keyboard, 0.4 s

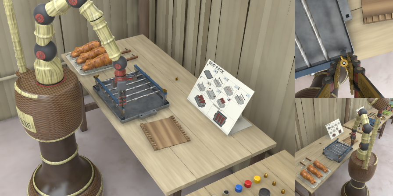R -153 1331 1798, 0 100 0, 25 0 -97, 15. Base. Camera 1462, 0 58 81, 100 0 0

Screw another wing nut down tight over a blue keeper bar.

> a1 s1 e14 x7
